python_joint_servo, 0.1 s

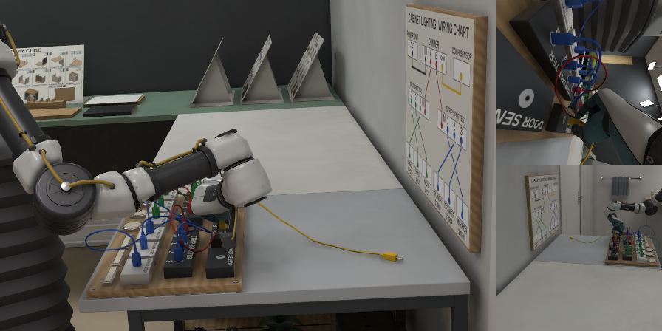R joints 10 38 90 101 -91 -140, 434 -249 888, 57 55 -61, -65 76 8, 2, tips 13 34 124, 16 57 126, 7 45 64, -10 43 57, -22 42 52. Torso joints 399. Base. Camera -196 -1493 1363, 47 84 -25, 86 -50 -6
arm.servo_j([0.181, 0.656, 1.578, 1.765, -1.582, -2.446])
arm.gripper.move(0.002)
arm.move_thumb(0.013, 0.034, 0.124)
arm.move_index(0.016, 0.057, 0.126)
arm.move_middle(0.007, 0.045, 0.064)
arm.move_ring(-0.010, 0.043, 0.057)
arm.move_little(-0.022, 0.042, 0.052)
torso.move(0.399)
base.move(0.000, 0.000, 0.000)

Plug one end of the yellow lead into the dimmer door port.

arm.servo_j([0.182, 0.654, 1.577, 1.762, -1.583, -2.447])
arm.gripper.move(0.000)
arm.move_thumb(0.016, 0.049, 0.120)
arm.move_index(0.019, 0.042, 0.120)
arm.move_middle(0.007, 0.045, 0.063)
